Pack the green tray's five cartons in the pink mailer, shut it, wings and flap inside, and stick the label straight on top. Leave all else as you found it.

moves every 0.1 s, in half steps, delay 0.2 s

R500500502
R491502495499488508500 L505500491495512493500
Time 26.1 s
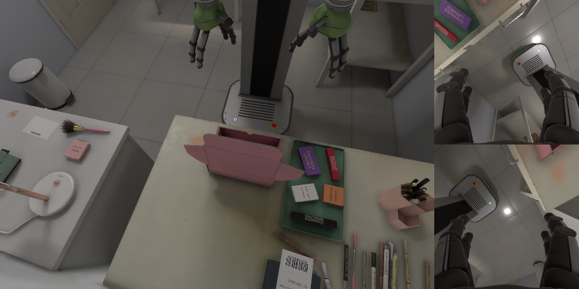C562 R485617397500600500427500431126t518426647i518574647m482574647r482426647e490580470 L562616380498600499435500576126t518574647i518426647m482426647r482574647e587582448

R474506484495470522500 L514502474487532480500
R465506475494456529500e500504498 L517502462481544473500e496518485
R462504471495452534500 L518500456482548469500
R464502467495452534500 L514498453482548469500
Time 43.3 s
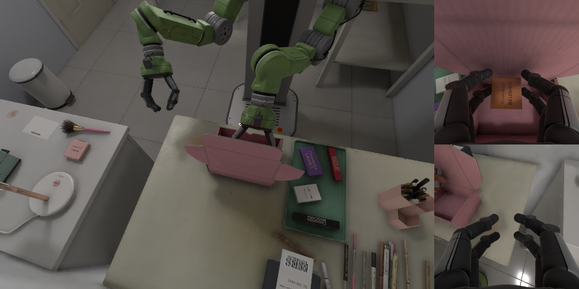C562 R445634354508566425401500489026t518479647i518521646m482521646r482479646e486633446 L512641311482570431403500526049t518532646i518468646m482467647r482534646e569630408

L479540507
L487552506
L496560503498500502500r500487498
L500562502m500512498
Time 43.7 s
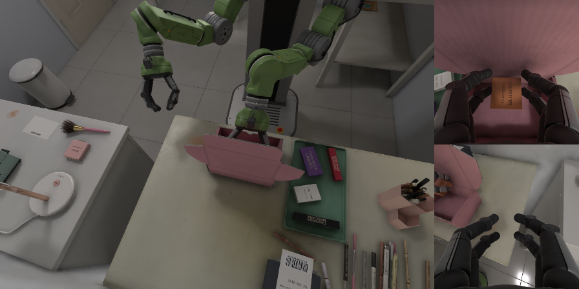C562 R444634354508566425401500489026t518479647i518521646m482521646r482479646e487633446 L508646312482570431403500526049t518532646i518468646m482467647r482534646e568630409

L502560502
L502554502r500487498
L502538502
L504522503r500486498
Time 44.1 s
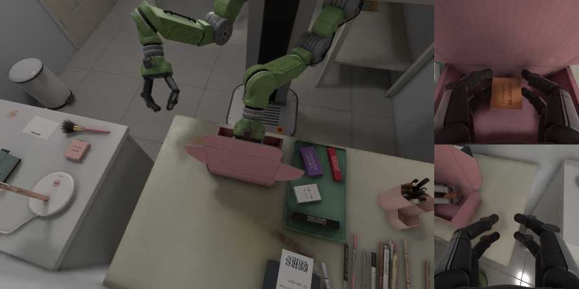C562 R445634354508566425401500489026t518479647i518521646m482521646r482479646e487633446 L507659313482569430403500526049t518532646i518468646m482467647r482534647e570634411

L502508502
Lm500513498
hold
hold
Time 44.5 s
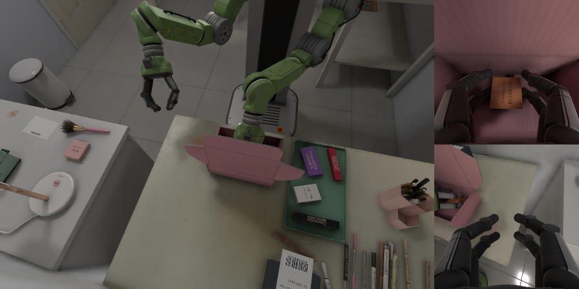C562 R444634354508566425401500489026t518479647i518521646m482521646r482479646e486633446 L507665313481569430403500526049t518532646i518468646m482467647r482534647e571635412

Lt500504500i500496500m500509498r500489498
L504500503t500509500i500491500m500503499r500496499
L504498503t500514500i500486500m500495500r500504500
Lt500515500i500485500m500488500r500511500
L502496500i500489500m500486500r500513500
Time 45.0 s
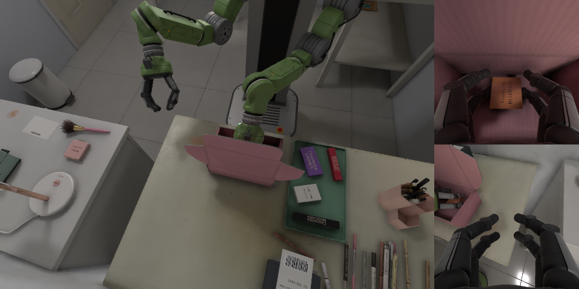C562 R444634354508566425401500489026t518479647i518521646m482521646r482479646e486633446 L507665313481569430403500526060t518538647i518462647m482466646r482534647e571635412

L502494502m500487500r500514500
L502494502r500510499
L502494502r500505500
L502490502r500502500
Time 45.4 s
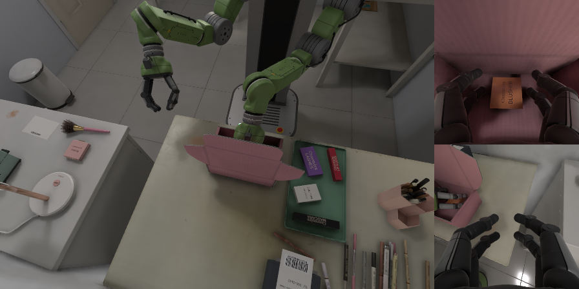C562 R445634354508566425401500489026t518479647i518521646m482521646r482479646e486633446 L507664313481569430403500526085t518551647i518450647m482451647r482548647e571635412

L501482504
L505456511502502500500
L510430519504504501500
L517420522506516497500
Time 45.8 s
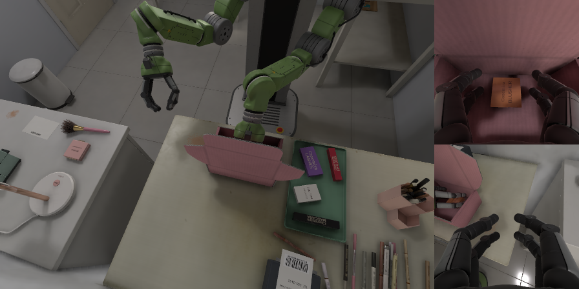C562 R445634354508566425401500489026t518479647i518521646m482521646r482479646e486633446 L507662314481569430403500526086t518551647i518449647m482449647r482551647e571635412

L525428522507528493500e513490492
L534444515509536493500e518492488
L541460510509538493500e520492485
L554470505509538493500
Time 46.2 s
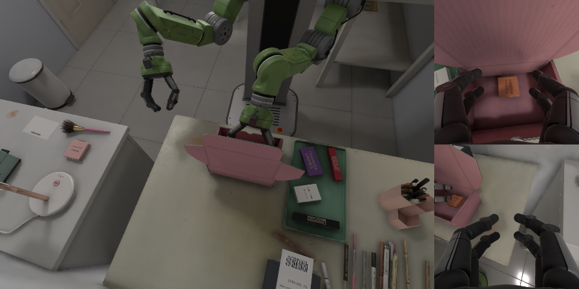C562 R444634354508566425401500489026t518479647i518521646m482521646r482479646e486633446 L511647318474572436408501539086t518551647i518449647m482449647r482551647e572633412

L568476505509536493500
L585480501509536493500
L599488499509536491500
L607496498509538491500
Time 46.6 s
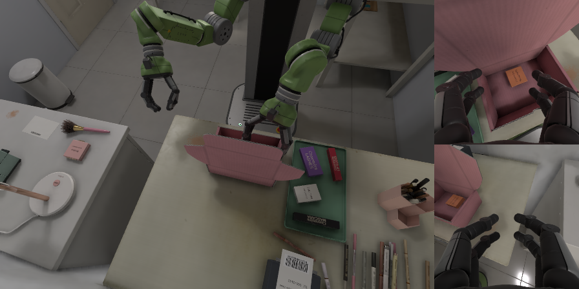C562 R445634354508566425401500489026t518479647i518521646m482521646r482479646e486633446 L522641319462578450422502563086t518551647i518449647m482449647r482551647e578631410

L605506498509538491500
L595514499507536491500
L581520499507536491500
L565526499507536491500
